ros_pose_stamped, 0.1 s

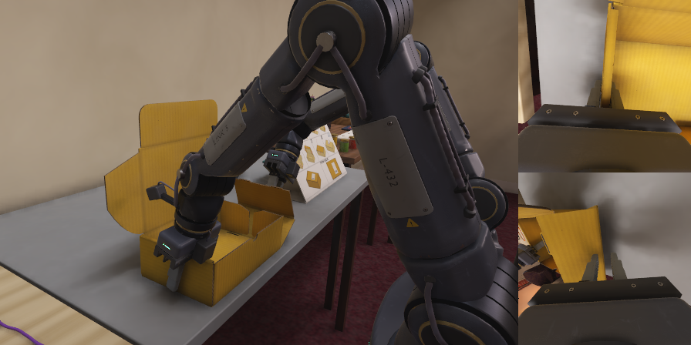R 501 -127 70, 0 57 -82, 0 -82 -57, 22. L 496 215 21, 30 0 -95, 0 -100 0, 13. Base. Camera 93 635 396, 48 -83 -28, -86 -51 5
right_pose: {position: {x: 0.5007, y: -0.1267, z: 0.0702}, orientation: {x: -0.954, y: 0.002, z: 0.001, w: 0.300}}
right_gripper: {position: 0.0225}
left_pose: {position: {x: 0.4958, y: 0.2148, z: 0.0214}, orientation: {x: -0.989, y: -0.001, z: -0.150, w: 0.000}}
left_gripper: {position: 0.0133}
base: {forward: 0.0000, left: 0.0000, turn_left: 0.000}

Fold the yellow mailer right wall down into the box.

right_pose: {position: {x: 0.5009, y: -0.1124, z: 0.0826}, orientation: {x: -0.954, y: -0.003, z: 0.002, w: 0.300}}
right_gripper: {position: 0.0551}
left_pose: {position: {x: 0.4965, y: 0.2146, z: 0.0133}, orientation: {x: -0.988, y: -0.003, z: -0.156, w: 0.003}}
base: {forward: 0.0001, left: 0.0000, turn_left: 0.000}
